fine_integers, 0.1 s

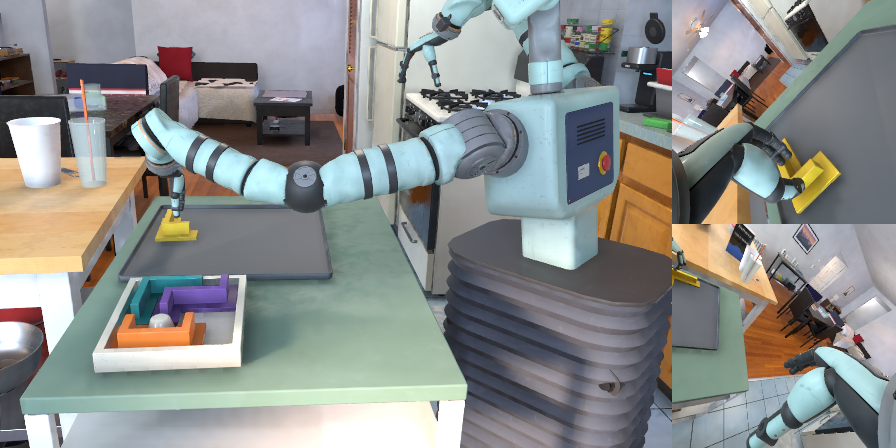R 339 47 1192, 0 0 -100, 100 0 0, 81, tips 13 -10 103, 18 89 104, 3 90 105. L 559 551 947, 0 0 -100, -79 62 0, 28, tips 13 -19 104, 18 -59 105, 4 -60 105. Base. Camera -474 1172 1345, 64 -68 -34, -72 -69 2
33943,4695,119179,-22200,-22215,53,8060,1259,-1033,10330,1784,8897,10428,338,8962,10529,55943,55059,94707,-13725,28253,-10,2753,1288,-1941,10413,1750,-5950,10502,355,-5958,10514,0,0,0

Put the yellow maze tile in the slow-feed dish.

33944,4713,119182,-22209,-22222,47,8060,1258,-1031,10331,1785,8896,10429,337,8960,10529,56074,54954,92697,-13730,28256,-12,2052,1288,-2241,10413,1750,-5650,10502,355,-5558,10514,-1,1,-1
